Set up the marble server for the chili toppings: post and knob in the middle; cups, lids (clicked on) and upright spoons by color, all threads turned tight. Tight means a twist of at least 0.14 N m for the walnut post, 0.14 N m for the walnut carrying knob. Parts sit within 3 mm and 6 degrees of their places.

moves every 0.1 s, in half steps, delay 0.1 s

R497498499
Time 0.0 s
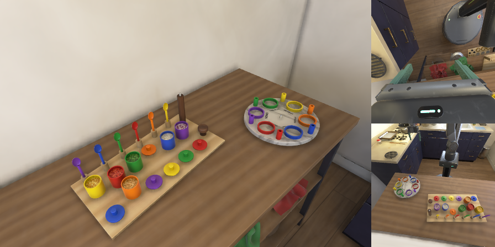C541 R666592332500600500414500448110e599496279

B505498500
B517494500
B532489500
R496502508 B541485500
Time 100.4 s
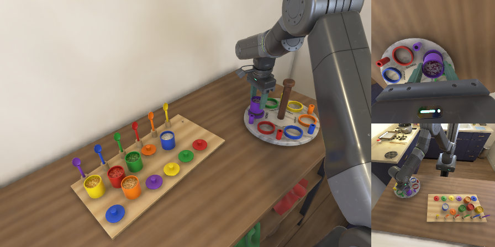C541 R567642440500600500464500593051e563532362

R501508497
R499508498
R499510498
R501508497
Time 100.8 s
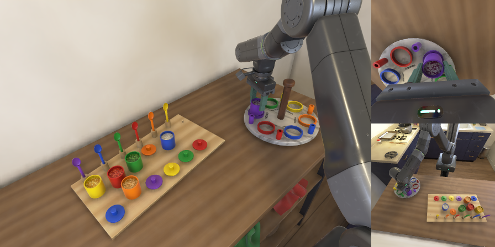C541 R567644440500600500464500593051e563533363

R499508496
R499506496
R499504498
R499502498502500499510
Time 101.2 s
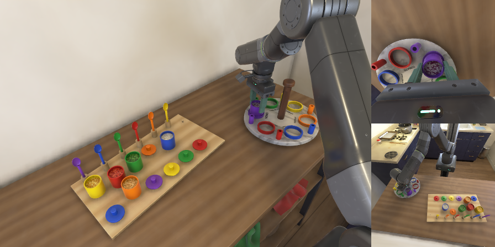C541 R567646440500600500464500593051e563534364

hold
hold
hold
hold
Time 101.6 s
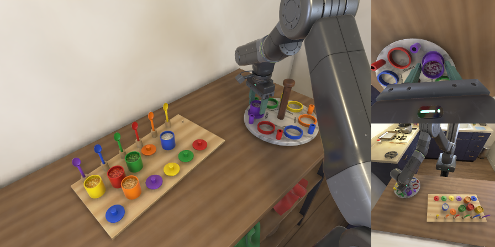C541 R567647440500600500464500593061e563534364

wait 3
R501482497
R497464495
R480448489500504500500
R460444481500506500503
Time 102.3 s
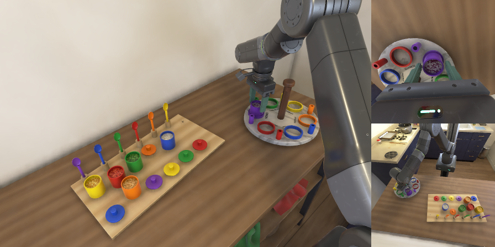C541 R567643440500600500464500593061e563532363

R435454472500508500500
R414472462500508500500
R403486457500508500500
R402494456500510500500
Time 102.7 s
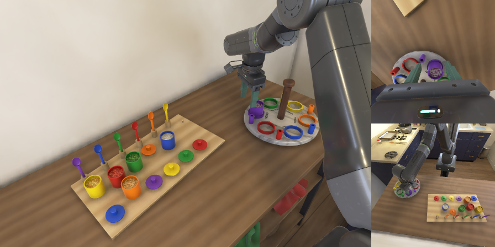C541 R554634434500600500469500595061e557526355

R402498456500510500500
R400500457498510501500
R401500459498510501500
R401498459500510500500
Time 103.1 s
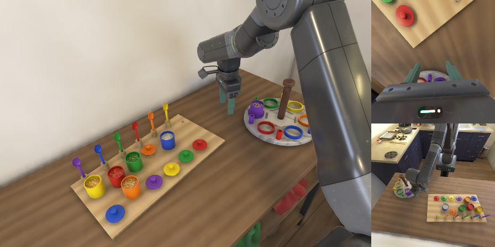C541 R532634425500600500476500597064e547523349

R402498456501510502500
R402498456501510502500
R403498457500508500500
R401500459500508500500
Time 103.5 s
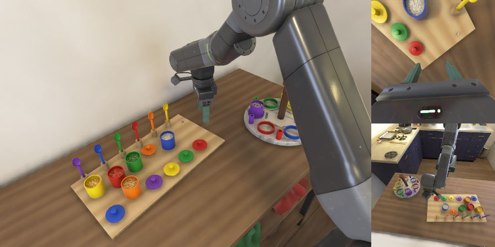C541 R510634416500600500484500599064e536523343

R402500460500510500500
R407500460498510501500
R422508464499508503500
R439518471501506502500
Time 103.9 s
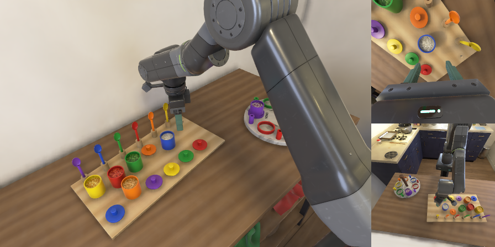C541 R489634407501600500491500600064e526525339

R463526484500504500500
R483528492
R498518497
R501504497501502502500
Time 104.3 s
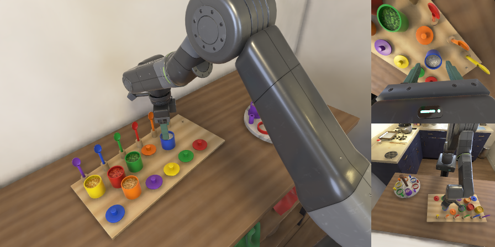C541 R479639403501600500494500600064e520529338

hold
hold
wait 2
R506498501
hold
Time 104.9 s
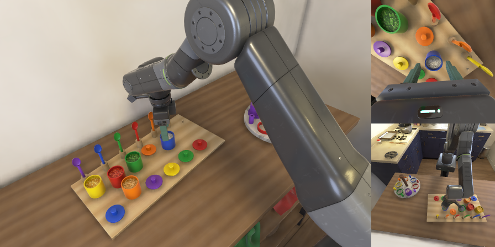C541 R479640403500600500495500600064e520529338

R504500499
hold
hold
hold
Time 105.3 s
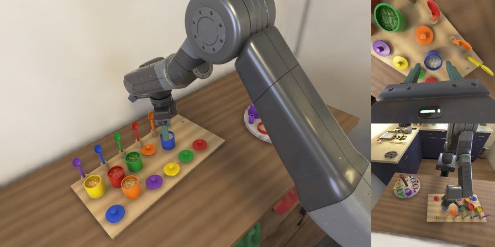C541 R479640403500600500495500600064e520529338

R502518499500500500497
R503536501
R503542501
R502534499
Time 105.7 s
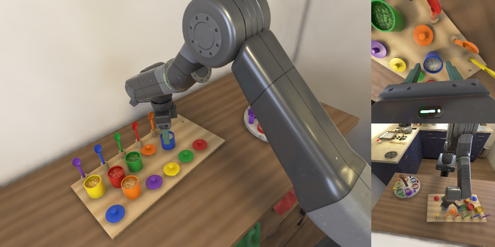C541 R479646404500600500495500600062e519531339

R501518497500500500497
hold
hold
R503498501500500500497
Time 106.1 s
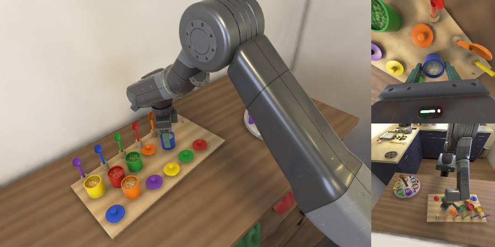C541 R479649403500600500495500600058e517534341

hold
R502500499500500500497
hold
R502498499501500502497
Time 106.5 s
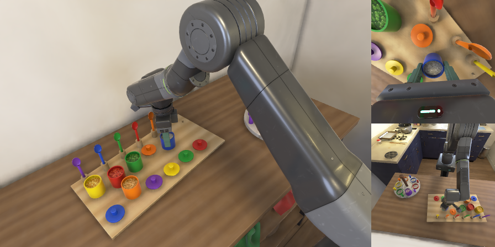C541 R479649404501600500495500600052e517534341

hold
R502496499
R506484498500500500497
R516468499
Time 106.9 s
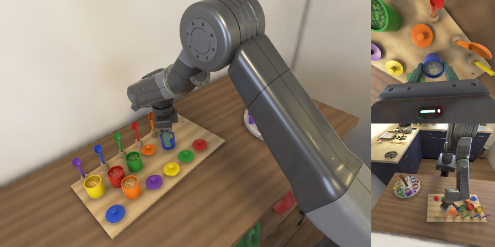C541 R480649404500600500495500600051e518534341

R542454501
R567446502
R589450502
R602460503
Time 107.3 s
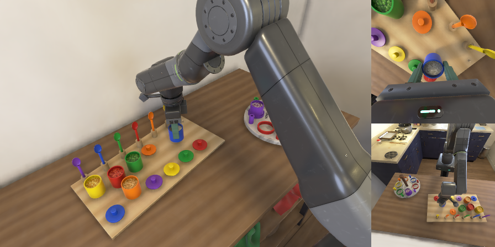C541 R490639404500600500495500600051e524526339

R604470504
R607476504
R609482503
R609486503
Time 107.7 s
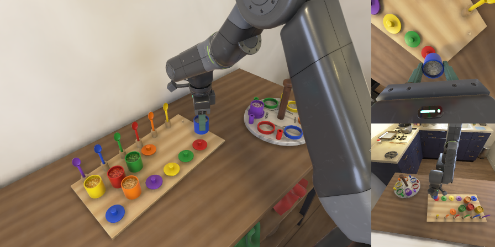C541 R513633405500600500495500600051e537518337

R609490503
R610492502499498498500
R609496503
R609498503
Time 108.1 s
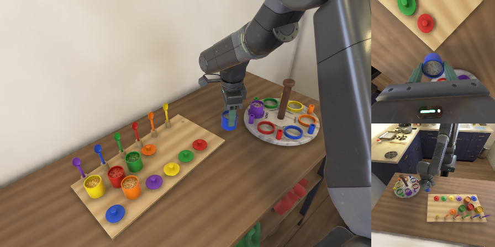C541 R537632406500600500494500600051e549513337

R608498501
R608496501
R609498503
R609500503
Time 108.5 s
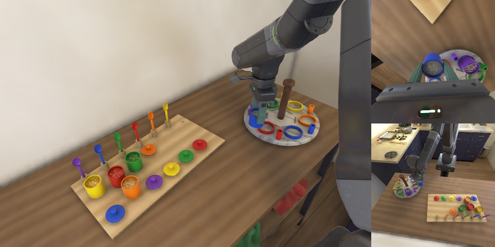C541 R561631407500600500494500600051e560511338

R608502501
R605506501
R596522502
R579538502
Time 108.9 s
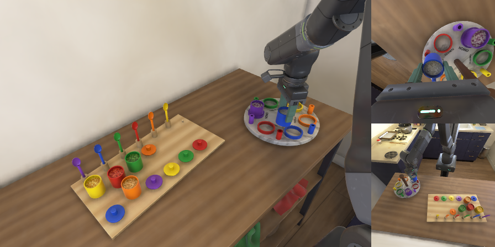C541 R585633408500600500494500600051e571511340

R549540501
R521532498
R505518497
hold
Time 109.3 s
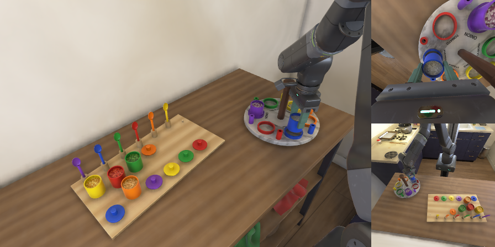C541 R594641408500600500494500600051e577515346

hold
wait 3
R497496495
hold
hold
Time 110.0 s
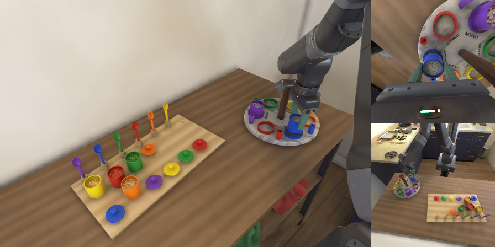C541 R594642408500600500494500600051e577516347

R498498497
hold
hold
R499502498
R499506498
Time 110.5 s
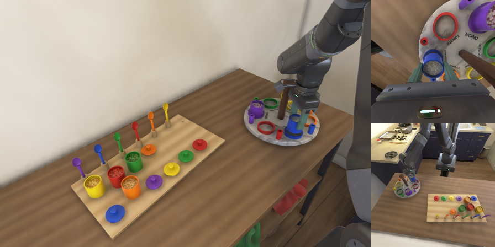C541 R593642408500600500494500600051e577515347

R498510497
R499510496
R501508497
R501508497
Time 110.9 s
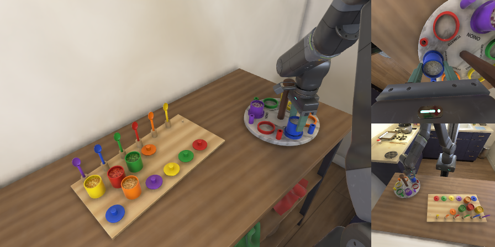C541 R593644408500600500494500600051e577517348

R499508498
R499508498
R499506498
R499502496500500500511
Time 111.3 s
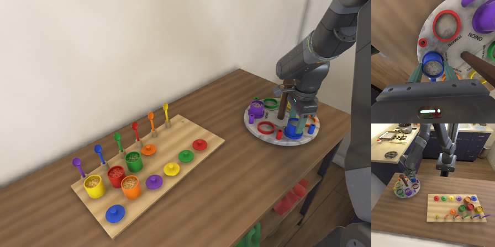C541 R593646408500600500494500600051e577518349

R499500496
hold
hold
hold
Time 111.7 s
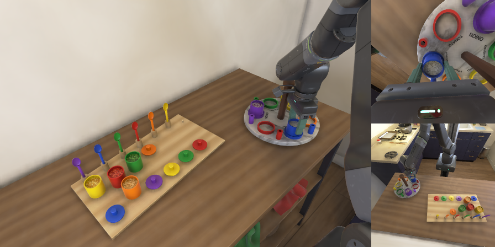C541 R593647408500600500494500600062e577518350

hold
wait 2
R499482498
R495466496
R477454491
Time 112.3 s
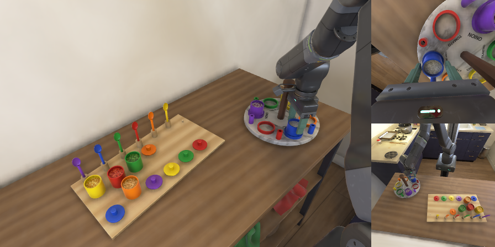C541 R593645408500600500494500600062e577517349

R455450487500500500503
R428456484
R409468480
R399482477500498500500
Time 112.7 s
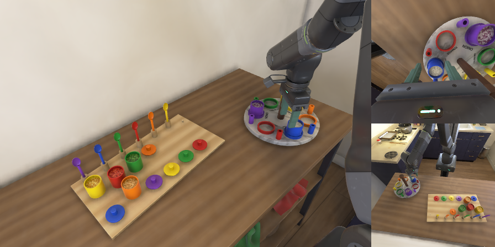C541 R581635406500600500494500600062e572512342

R397492476
R395498477
R397498476
R397498476
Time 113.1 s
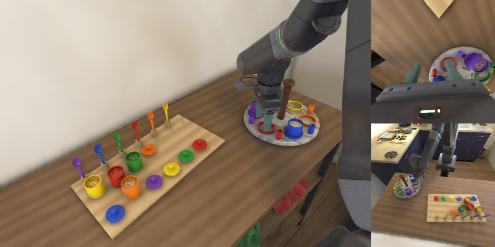C541 R559634401501600500493500600065e562510336

R397498476
R398498478
R398498478
R397500476501498502500
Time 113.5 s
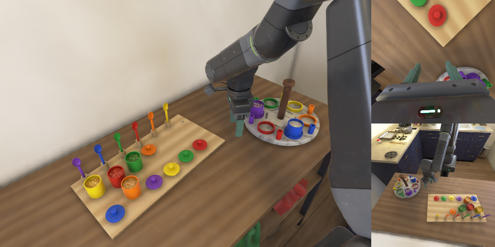C541 R536634396501600500493500600065e551510333

R397500476
R398498478
R399498477
R399498477
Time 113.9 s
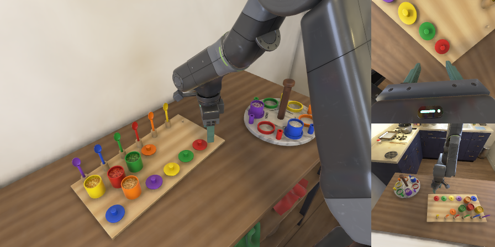C541 R513634392501600500493500600065e541512330

R398498478
R398500478
R398500478
R398500478
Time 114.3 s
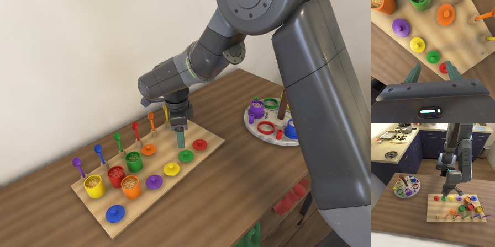C541 R490634387501600500493500600065e530515327

R399498480498498501500
R400498478
R400500478
R408510478501500502500
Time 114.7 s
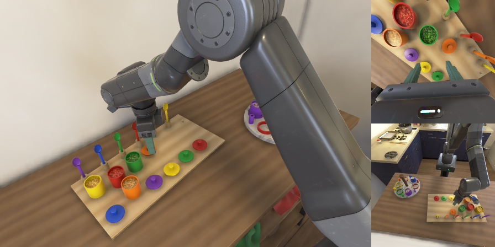C541 R467634383501600499492501600065e518522325

R421520484
R450526488
R477526494
R494516499
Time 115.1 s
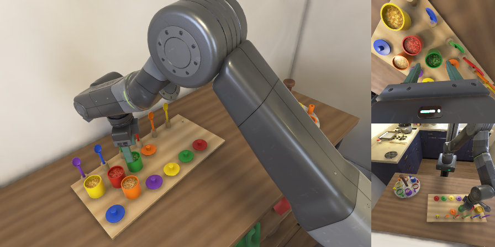C541 R452639379501600500492500600065e508529324

hold
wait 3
R504498499
R506498501
R506498501
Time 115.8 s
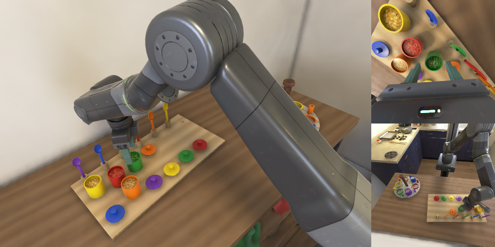C541 R452640379500600500492500600065e507531324

hold
hold
R503508501500500500497
R504520502
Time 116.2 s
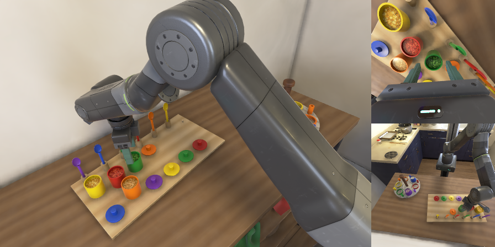C541 R452640380500600500492500600065e507531325

R504530502
R503532501
R503526498
R503520498500500500497
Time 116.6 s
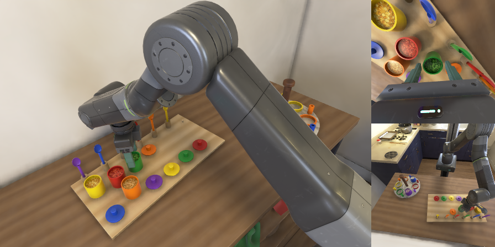C541 R452646380500600500492500600062e505534326

R502510499
hold
hold
R503498501501500502497
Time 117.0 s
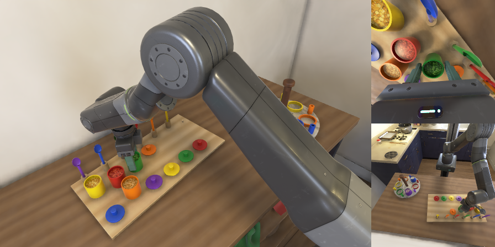C541 R452649380500600500492500600059e504535327

hold
R503498498500500500497
hold
R502498499500500500497
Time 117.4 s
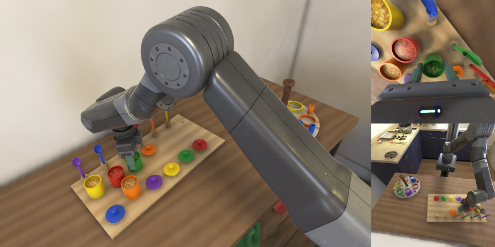C541 R453649380500600500492500600053e504535327

hold
R503494501
R506482501
R511466505
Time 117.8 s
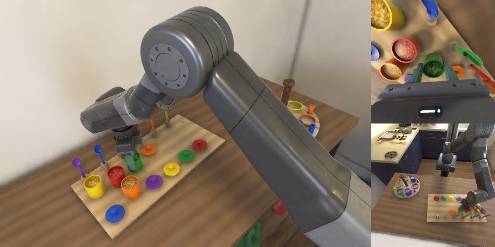C541 R452649380500600500492500600051e504535327

R526446514
R545434523
R564434534
R578444543
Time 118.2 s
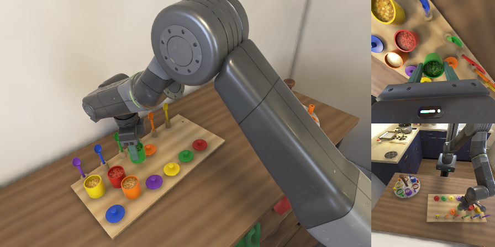C541 R458639383500600500492500600051e510529326

R588456547
R592464549500498500500
R593474550
R593482550
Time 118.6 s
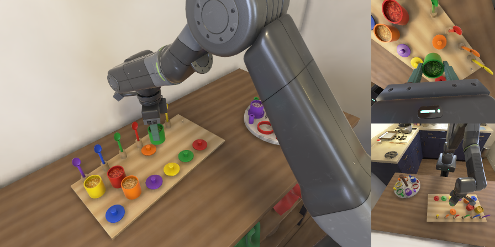C541 R476629393500600500491500600051e522521329

R593490550
R594494552
R595498551
R595498551
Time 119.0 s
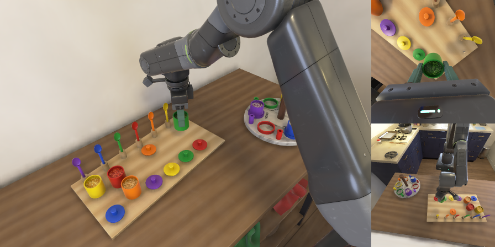C541 R496627405500600500491500600051e532519335

R595498551
R594498552
R593498550
R593498550
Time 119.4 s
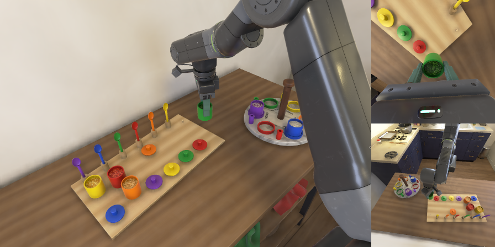C541 R517627416500600500491500600051e541519341

R593498550
R594498549
R594498549
R593498550
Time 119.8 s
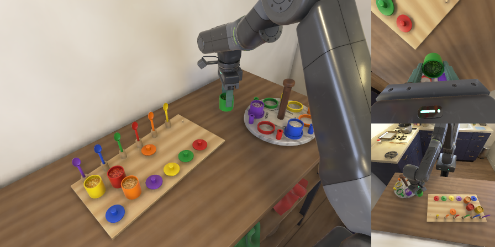C541 R537627428500600500491500600051e550521348

R593498550
R593498550
R593498550
R593502550
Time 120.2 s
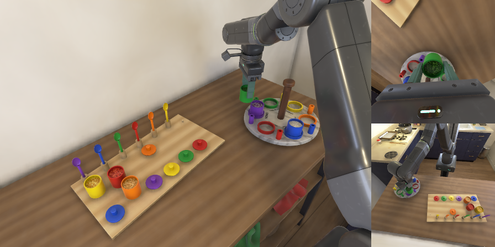C541 R558627439500600500491500600051e560526356

R592512549
R585526546
R570544539
R555556530
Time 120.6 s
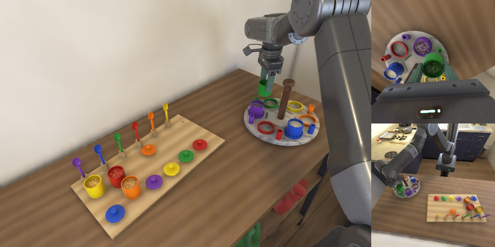C541 R578630450500600500491500600051e569535365

R533550516
R513536505
R501516497
R499504496
